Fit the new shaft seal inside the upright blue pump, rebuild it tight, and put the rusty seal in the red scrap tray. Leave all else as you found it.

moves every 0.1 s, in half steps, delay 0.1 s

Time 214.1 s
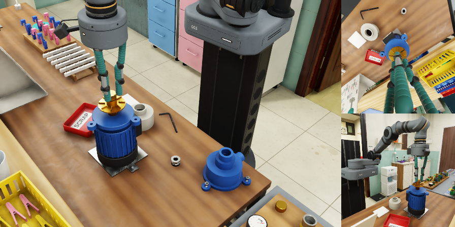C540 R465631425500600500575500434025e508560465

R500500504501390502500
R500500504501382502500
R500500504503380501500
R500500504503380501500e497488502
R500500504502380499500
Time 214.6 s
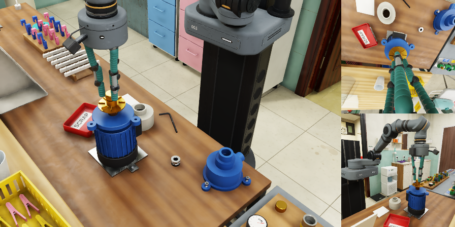C540 R465631425500600500595500531025e508556466

R500500504502380499500
R500500504503382501500
R500500504501382502500
R500500504500382500500
R500500504502380499500e494494501
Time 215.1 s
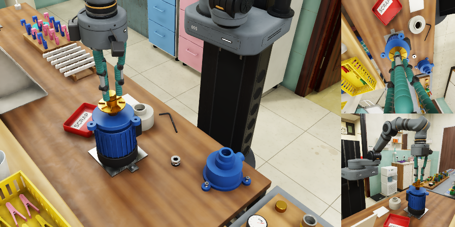C540 R465631425499600500514500599025e506551467

R500500504503380501500
R502500503503380501500
R500500504503382501500
R500500504502382499500
R500500504503380501500
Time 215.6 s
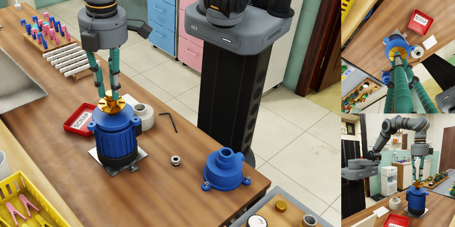C540 R465631425499600499417500556025e505549468

R500500504503380501500
R500500504503380501500
R500500504503382501500
R500500504503380501500e494498501
R500500504503380501500
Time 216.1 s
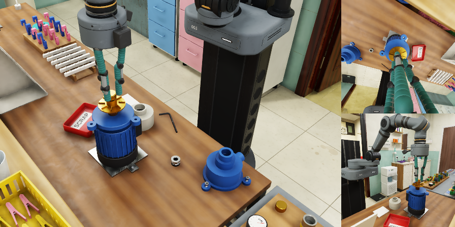C540 R465631425500600499414500449025e503547470

R500500504503382501500
R500500504503380501500
R500500504501410502500
R500500504501458502500
hold
